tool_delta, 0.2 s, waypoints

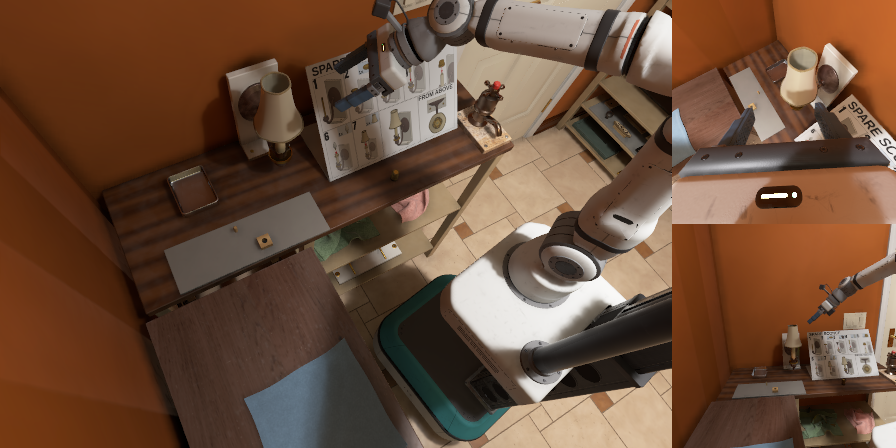R 56 591 586, -73 69 -1, -1 -1 100, 82. Base. Camera 962, 7 89 45, 100 -7 0

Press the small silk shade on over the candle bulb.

R496496496500499500500 B500500500
